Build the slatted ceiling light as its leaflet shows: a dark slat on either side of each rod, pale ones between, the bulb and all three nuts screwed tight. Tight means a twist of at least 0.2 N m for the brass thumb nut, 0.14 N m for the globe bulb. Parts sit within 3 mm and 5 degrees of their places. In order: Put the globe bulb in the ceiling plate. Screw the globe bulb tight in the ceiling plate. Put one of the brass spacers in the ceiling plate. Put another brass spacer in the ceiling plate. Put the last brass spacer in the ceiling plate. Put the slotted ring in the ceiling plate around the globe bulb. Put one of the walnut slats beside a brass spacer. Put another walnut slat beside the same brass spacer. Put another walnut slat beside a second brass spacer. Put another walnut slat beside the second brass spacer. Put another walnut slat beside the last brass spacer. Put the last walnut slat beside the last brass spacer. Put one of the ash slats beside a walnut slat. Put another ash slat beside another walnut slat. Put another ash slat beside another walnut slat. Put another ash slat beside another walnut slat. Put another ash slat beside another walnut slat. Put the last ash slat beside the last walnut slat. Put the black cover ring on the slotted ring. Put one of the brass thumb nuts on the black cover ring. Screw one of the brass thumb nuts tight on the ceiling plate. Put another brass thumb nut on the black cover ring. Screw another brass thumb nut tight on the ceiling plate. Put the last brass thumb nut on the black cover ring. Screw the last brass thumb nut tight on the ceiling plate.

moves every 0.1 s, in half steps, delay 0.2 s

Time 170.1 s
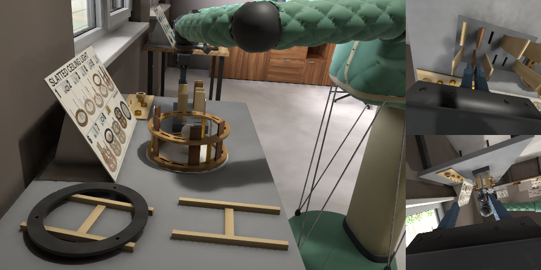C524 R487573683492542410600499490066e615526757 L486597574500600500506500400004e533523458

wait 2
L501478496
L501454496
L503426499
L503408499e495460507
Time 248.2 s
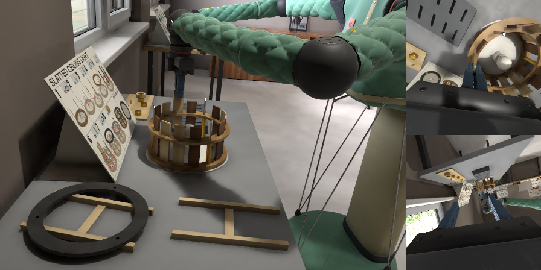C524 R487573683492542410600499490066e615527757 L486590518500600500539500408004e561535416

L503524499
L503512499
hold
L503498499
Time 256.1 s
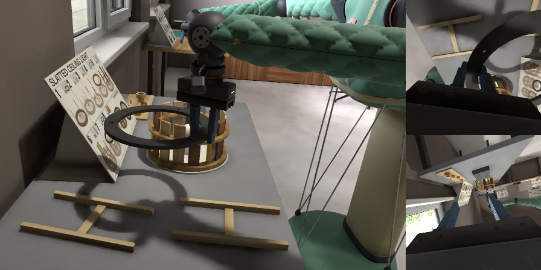C524 R487573683492542410600499490066e615527757 L505580425500600499410500543028e621520376

L541466604503506499500
L535468609502506501500
L528470610500506500500
L521476612500506500500e432500524
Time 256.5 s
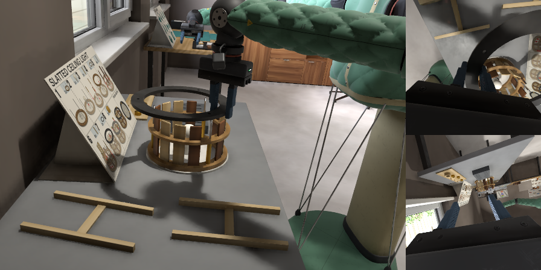C524 R487573683492542410600499490066e615528757 L515573446500600500412500547028e621519376

L514492614502506501500e426506528
L508512605502504501500e425510530
L505544580503504499500
L502562554
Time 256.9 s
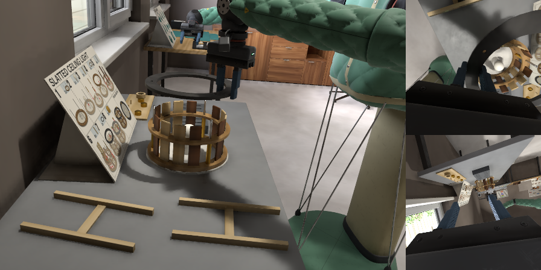C524 R487573683492542410600499490066e614527757 L518570469500600499414500550028e610519380

L500560528
L503548510
L503524499
hold
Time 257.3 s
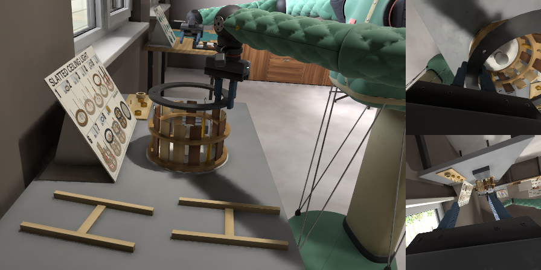C524 R487573683492542410600499490066e615527757 L518582479501600500414501552028e601524384

L501496498
hold
L501500498
L501510498
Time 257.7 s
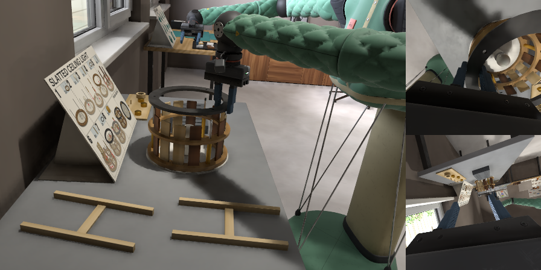C524 R487573683492542410600499490066e615527757 L518584480501600500414501552028e601525384

L501522496
L501524496
L501518498501500503500
L503514499
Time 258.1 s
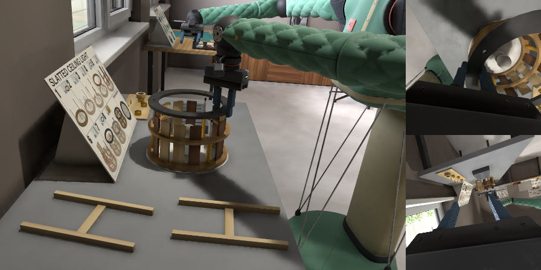C524 R487573683492542410600499490066e615527757 L518587479501600500414501552028e601526384

L503512499
L501510496
L501504496500498500500
hold
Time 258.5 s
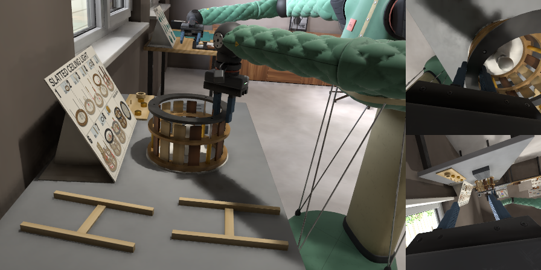C524 R487573683492542410600499490066e615527757 L518591479500600500414500552028e602528384

L503500497
hold
L503498499499500502500
L502498501
L502498501500502500500
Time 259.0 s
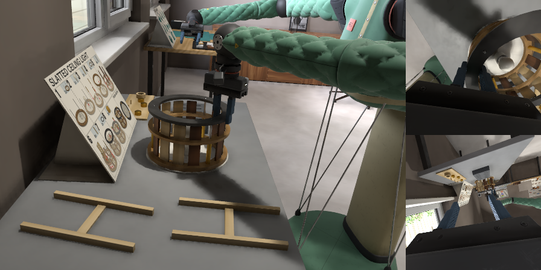C524 R487573683492542410600499490066e615527757 L518591479500600501414500552028e602528384

L501498498
L499498497500502500500
hold
L501498496
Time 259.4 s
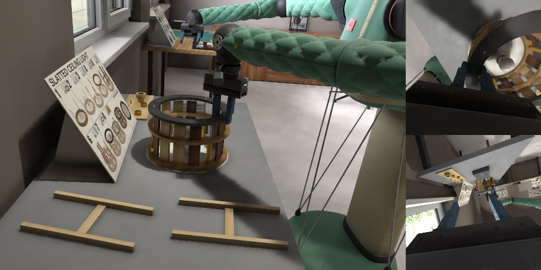C524 R487573683492542410600499490066e615527757 L518591479500600500415500552028e602528384

L501500496501500503500
L501500496501498503500
L503498497
L503498499500498500500
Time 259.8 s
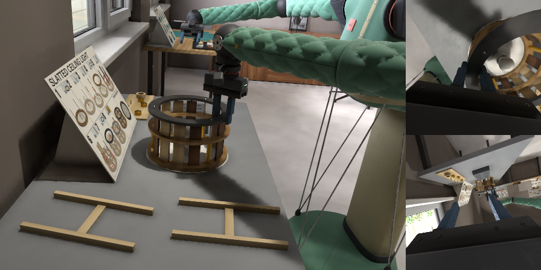C524 R487573683492542410600499490066e615527757 L518592479500600500415500552028e602529384

L503504499
L501508498500500500500
hold
L501500498
hold
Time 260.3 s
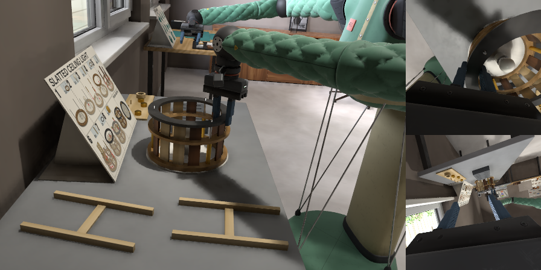C524 R487573683492542410600499490066e615527757 L518593479500600500414500552028e602529385

hold
L501498498500500500516
hold
hold
hold
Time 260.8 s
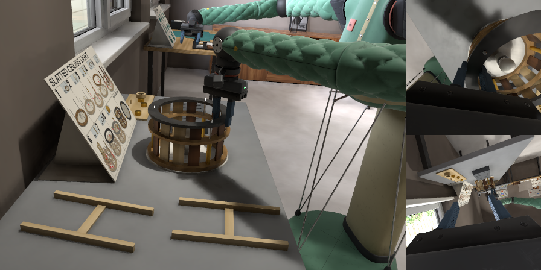C524 R487573683492542410600499490066e615527757 L518593479500600500414500552028e602529385

L504488499
L504468499
L499442502500496500500e489480502
L494422506500490500500e478474509
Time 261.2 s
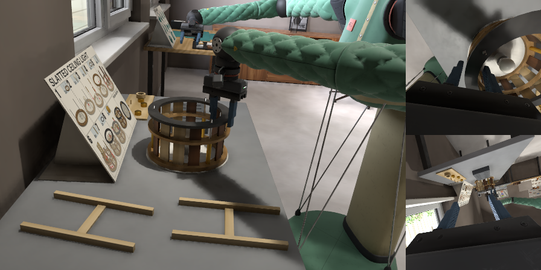C524 R487573683492542410600499490066e615527757 L518593479500600500414500552044e601529385

L479422522500474500500e460478517
L465442543500454500500e435490534
L452464557500438500497
L444486565500428500500
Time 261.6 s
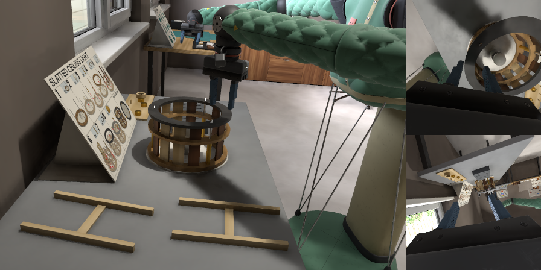C524 R487573683491542410600499490066e615527757 L516579482500600500410500544044e598524386

L444504567500426500500
L444512567499424502500
L444516567499424502500e420516562
L444516565499426502500
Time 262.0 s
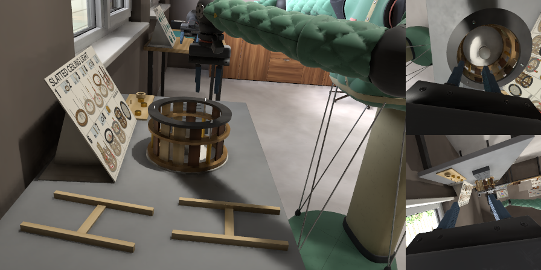C524 R487574683492542410600499490066e614527757 L505575495501600500400501497041e583525395

L444516565499426502500
L444516567499424502497
L444518567500424500500
L444518567502424501500e434520576
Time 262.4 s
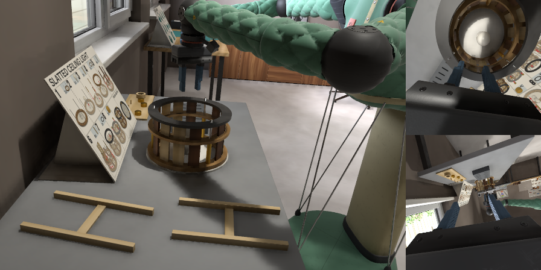C524 R487573683492542410600499490066e615527757 L493579509500600500416500445041e568529407

L444518565501426503500e438516575
L444516567499424502500
L446516566499426502500
L444516565499426502500
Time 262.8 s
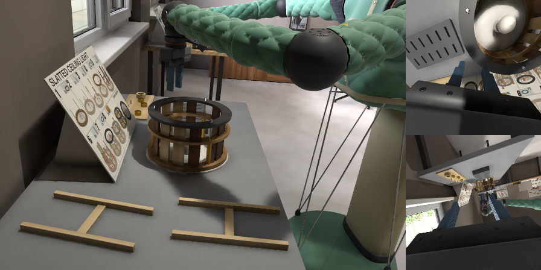C524 R487573683492542410600499490066e615527757 L480584523501600500458500409038e555532421

L444518567501424503500
L444518567501424503500e450518590
L444518565499426502500
L444518567499426502500
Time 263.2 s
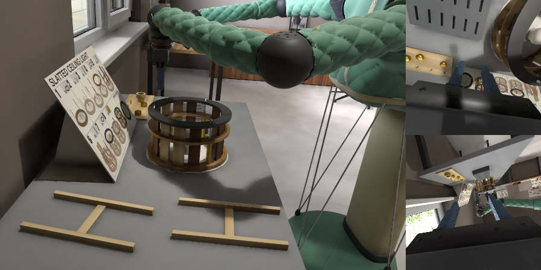C524 R487573683492542410600499490066e615527757 L468588538501600500511500401038e545537437

L446528566499426502500
L444538565499424502500e465528602
L448552560501430503500e471530598
L459568549501444503500
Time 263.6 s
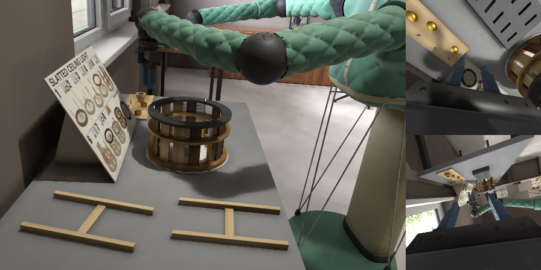C524 R487573683492542410600499490066e615527757 L456593552501600499560499420038e537540455

L474572531499464502500
L489558513499482502500
L497536501
L501514496
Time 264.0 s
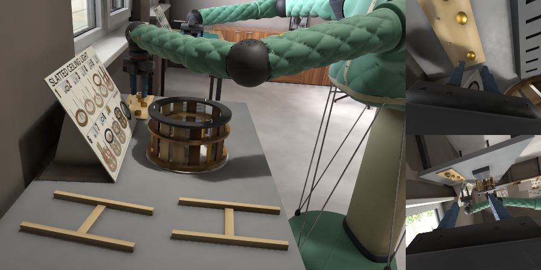C524 R487574683492542410600499490066e615527757 L447606563501600500587499451038e533547470

hold
hold
L503498499
L503506499
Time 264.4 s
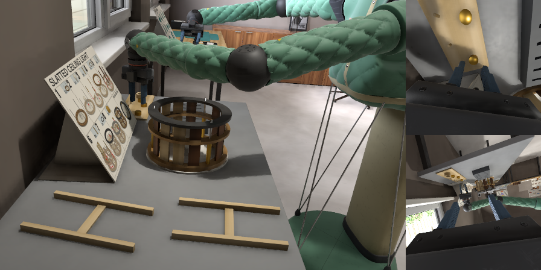C524 R487573683492542410600499490066e615527757 L446611563500600500589500454038e534550471

L503518497
L503530497
L503538499e500518523
L503538499e499518525
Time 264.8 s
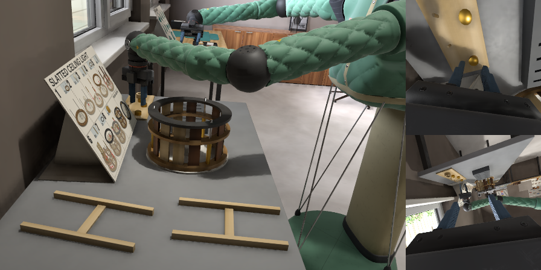C524 R487573683492542410600499490066e615527757 L446613563500600500589500453038e534551471

L503530499e500516523
L503520499
hold
hold
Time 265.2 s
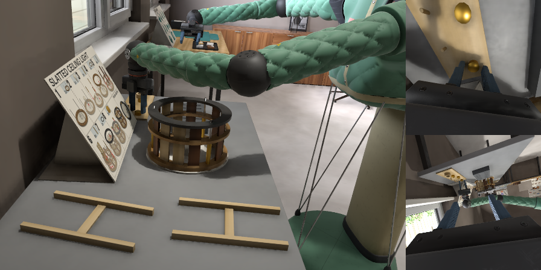C524 R487573683492542410600499490066e615527757 L446621563500600500589499453038e535554472

L503496499500500500462
hold
hold
hold
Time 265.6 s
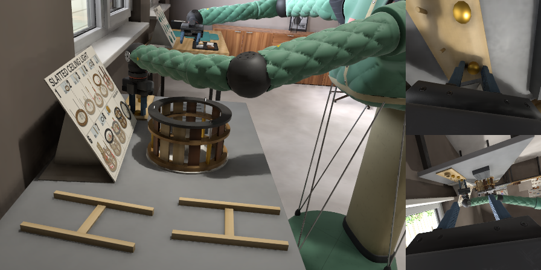C524 R487573683492542410600499490066e615527757 L446623563500600499589500454038e535554473

hold
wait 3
L503478499
L503454497
L506426489502498501500
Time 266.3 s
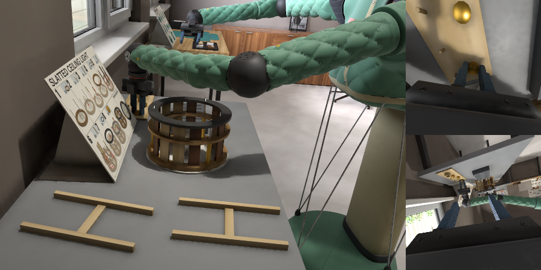C524 R487573683492542410600499490066e615527757 L446623563500600499589499454025e535555473

L513408481500494500500e492462486
L526406465500490500500
L537410450500486500500
L547428434501482498500
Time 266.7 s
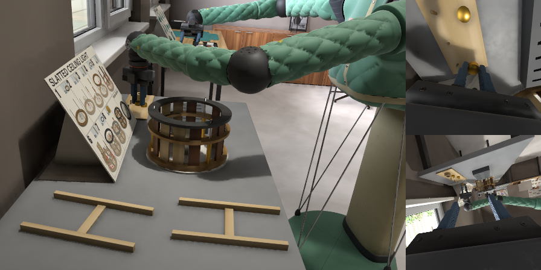C524 R487573683492542410600499490066e615527757 L447610561500600500589500455025e534549468

L553436426501480498500
L557450419501478498500e529488427
L561458414500476500500e535486421
L565464411500476500500
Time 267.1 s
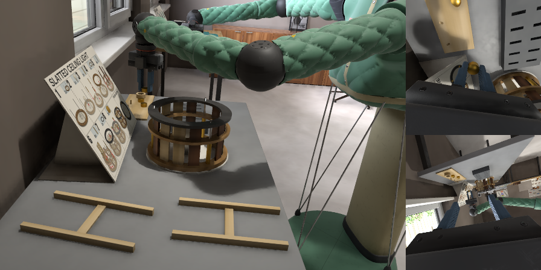C524 R487573683491542410600499490066e615527757 L456594549500600500594500466025e539544453

L565466411501476498500
L565468409499476497500
L563470410499476497500
L564470411501476498500e554490428
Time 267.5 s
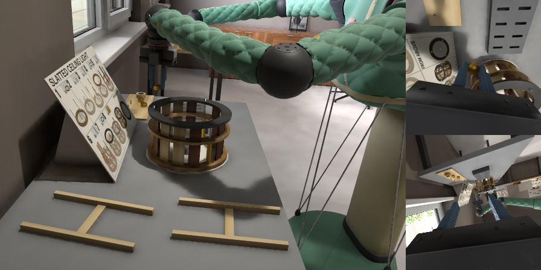C524 R487573683491542410600499490066e615527757 L468587532499600500598501482025e549542433

L564468411501474498500
L565468411500476500500
L565470411500476500500
L563470410501476498500
